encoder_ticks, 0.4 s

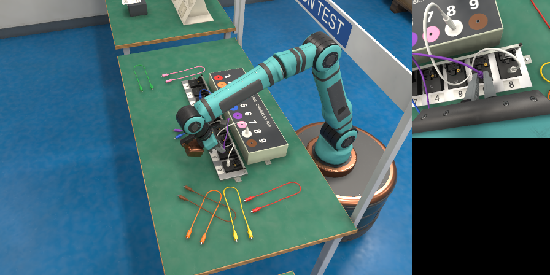R joints -16 21 88 5 104 9, 701 199 857, -54 -6 -84, -12 99 1, 11. Base. Camera 925 1175 1962, -11 -68 -72, -99 17 0
1871,2283,3047,2108,3227,2145,11,0,0,2048

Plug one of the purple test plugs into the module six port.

1871,2289,3054,2104,3209,2144,0,0,0,2048
